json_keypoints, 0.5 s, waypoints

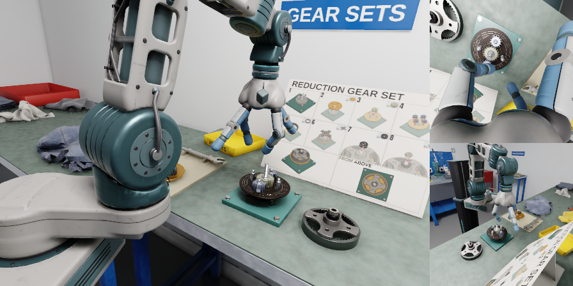R 382 -341 139, 0 1 -100, 70 71 1, 42, tips 0 -30 157, 124 0 138, 0 31 157, -124 0 138. Base. Camera -241 -349 371, 92 17 -36, 20 -98 4
{"arm": {"points": [382.1, -342.2, 259.0, 360.5, -363.2, 138.7, 404.3, -319.1, 139.2], "thumb": [0.0, -30.4, 157.1], "index": [124.1, 0.0, 138.1], "middle": [0.0, 30.7, 157.2], "ring": [-124.1, 0.0, 138.1]}, "base": [0.0, 0.0, 0.000]}

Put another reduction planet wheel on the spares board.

{"arm": {"points": [377.5, -381.5, 203.3, 359.3, -406.2, 83.2, 396.7, -356.7, 83.4], "thumb": [0.0, -30.2, 157.1], "index": [124.2, 0.0, 137.7], "middle": [0.0, 30.4, 157.1], "ring": [-124.3, 0.0, 138.5]}, "base": [0.0, 0.0, 0.001]}
